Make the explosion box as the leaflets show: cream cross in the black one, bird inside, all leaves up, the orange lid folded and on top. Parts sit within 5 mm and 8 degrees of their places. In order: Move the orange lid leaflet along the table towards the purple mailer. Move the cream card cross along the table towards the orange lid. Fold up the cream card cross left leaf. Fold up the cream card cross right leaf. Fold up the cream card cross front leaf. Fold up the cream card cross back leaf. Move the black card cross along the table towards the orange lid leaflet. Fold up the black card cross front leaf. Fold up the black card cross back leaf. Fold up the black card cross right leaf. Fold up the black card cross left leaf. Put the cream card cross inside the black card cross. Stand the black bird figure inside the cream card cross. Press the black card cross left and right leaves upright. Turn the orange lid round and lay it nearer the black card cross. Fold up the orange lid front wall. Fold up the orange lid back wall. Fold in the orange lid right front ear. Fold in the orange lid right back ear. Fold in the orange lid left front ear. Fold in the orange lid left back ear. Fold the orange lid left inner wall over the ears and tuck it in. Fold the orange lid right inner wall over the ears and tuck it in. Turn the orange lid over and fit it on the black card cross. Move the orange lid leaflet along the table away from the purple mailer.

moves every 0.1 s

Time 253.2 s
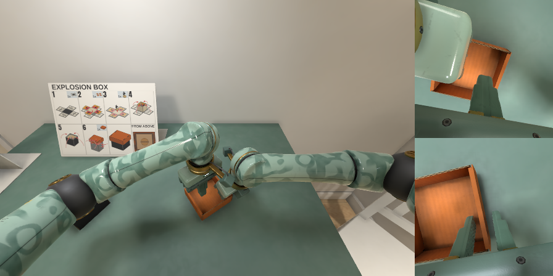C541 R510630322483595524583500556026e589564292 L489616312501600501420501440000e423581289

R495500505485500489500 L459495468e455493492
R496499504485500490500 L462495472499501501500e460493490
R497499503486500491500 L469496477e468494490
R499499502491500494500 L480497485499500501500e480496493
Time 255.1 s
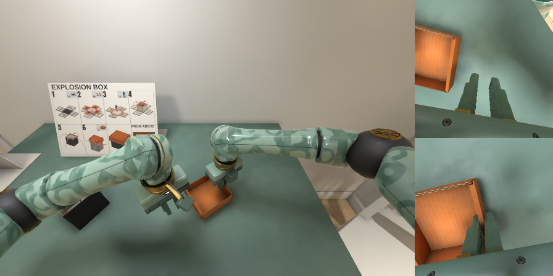C541 R509627324500600500583500556005e575557299 L472611300511599504418511443033e401583279

R500470500 L498482510512506469533e482545446
R501468499500502500500 L497480512514506468500e489546440
R503468499499505500500 L496479512515506468500e498542440
R505469499499507500500 L495478512516505468500e507538442
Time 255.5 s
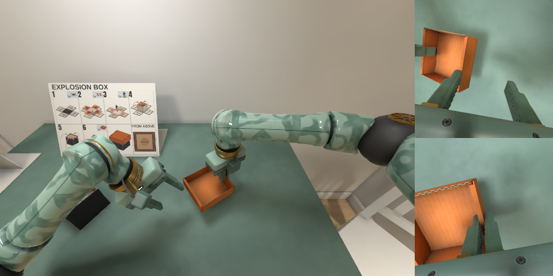C541 R509614324500600500584500554005e577548299 L471603304554583517429555457066e396600257

R506469499500509500500 L496477512517505467500e518536446
R506468499500511500500 L500478512517505468500e530532455
R507468500499512500500 L505479513516505468500e540528466
R508469499499512500500 L513481515515504468500
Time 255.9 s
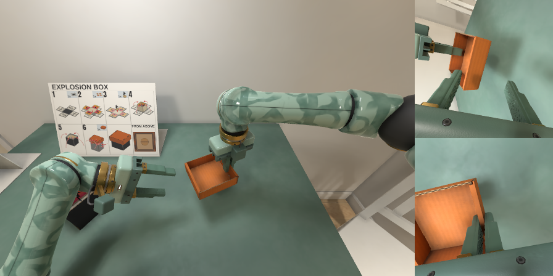C541 R512601324500600500591500541005e580539299 L471594309586545526460589479066e407613239

R507471499500512500500 L520482516515504469500
R506475499500510500500 L520485514513504474500
R505480500500508500500 L516489511510503479500
R503489500 L509494506505501488500
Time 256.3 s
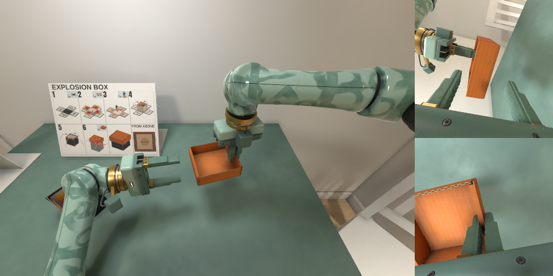C541 R515590324500600500596500526005e582530297 L478588315597504525496600499066e424619236

hold
R500499499
hold
L502499500
